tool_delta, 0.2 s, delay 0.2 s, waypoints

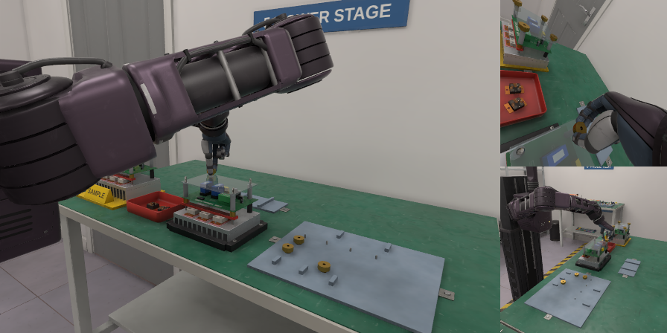R -92 199 768, 0 100 -1, 1 1 100, 14, tips 12 26 104, 19 52 105, 5 53 104, -8 33 50, -18 33 45. Base. Camera 324, 1 24 97, 100 -2 0

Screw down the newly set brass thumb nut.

R500501500500500560487t504518494i498491497m500492497r500500500l500500499 B500500500
